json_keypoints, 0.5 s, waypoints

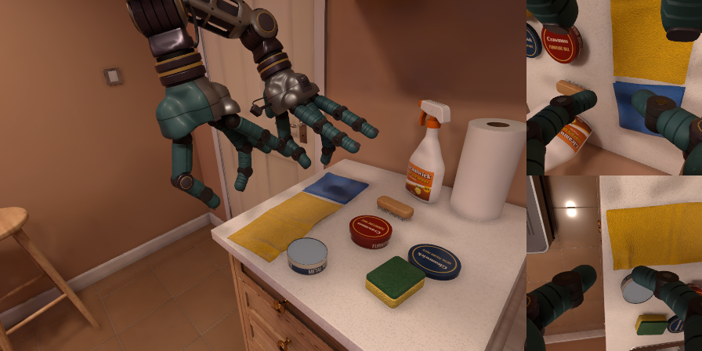R 631 95 166, 14 -11 -98, 99 1 14, 45, tips 0 -38 232, 37 164 207, 0 35 234, -37 164 206. L 902 75 155, 11 -40 -91, 2 91 -40, 45, tips 0 38 232, 37 -161 210, 0 -35 235, -37 -164 207. Camera 356 -381 451, 56 70 -43, 75 -66 -9
{"right": {"points": [613.9, 108.0, 284.5, 598.7, 94.9, 161.8, 663.0, 95.6, 171.0], "thumb": [0.0, -38.1, 231.9], "index": [36.8, 164.0, 206.8], "middle": [0.0, 35.2, 234.2], "ring": [-36.8, 164.4, 206.3]}, "left": {"points": [888.6, 123.4, 264.0, 902.8, 104.4, 142.0, 901.4, 45.4, 168.1], "thumb": [0.0, 37.7, 231.9], "index": [36.8, -161.0, 209.6], "middle": [0.0, -35.1, 234.7], "ring": [-36.8, -164.1, 206.6]}}

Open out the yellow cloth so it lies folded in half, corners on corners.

{"done": true}
